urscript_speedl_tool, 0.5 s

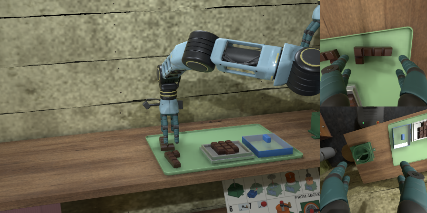R 553 192 1358, 0 100 0, -100 0 2, 112, tips 19 -66 131, 19 66 131, -19 66 131, -19 -66 131. L 16 488 1330, 0 100 0, -7 0 100, 109, tips 19 63 131, 19 -62 131, -19 -62 131, -19 62 131. Base. Camera 535, -1 28 96, 100 4 0

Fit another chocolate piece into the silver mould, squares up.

speedl(in_tool([0.000, 0.000, 0.000, 0.00, 0.00, 0.00]), a=5) # right
rq_move(0) # right
set_thumb([0.000, 0.000, 0.000]) # right
set_index([0.000, 0.000, 0.000]) # right
set_middle([0.000, 0.000, 0.000]) # right
set_ring([0.000, 0.000, 0.000]) # right
speedl(in_tool([0.001, -0.002, 0.019, 0.00, 0.00, 0.00]), a=5) # left
rq_move(5) # left
set_thumb([0.000, 0.000, 0.000]) # left
set_index([0.000, 0.000, 0.000]) # left
set_middle([0.000, 0.000, 0.000]) # left
set_ring([0.000, 0.000, 0.000]) # left
set_base([0.000, 0.000, 0.000])
